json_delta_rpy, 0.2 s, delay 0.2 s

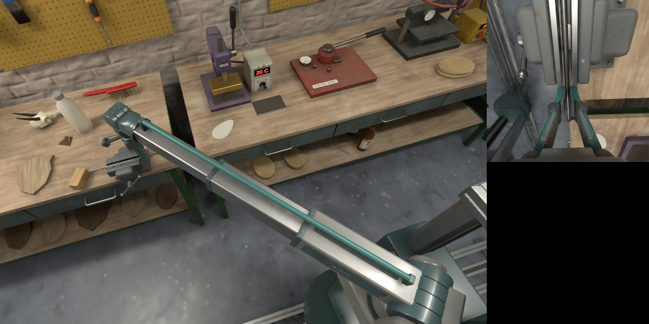R 685 -749 120, 0 0 -100, -1 -100 0, 6. Base. Camera 435 -33 991, -11 -53 -84, -95 30 -6

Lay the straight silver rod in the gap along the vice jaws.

{"arm": {"position": {"x": -0.1, "y": 2.2, "z": -11.3}, "grip": 0.00}}
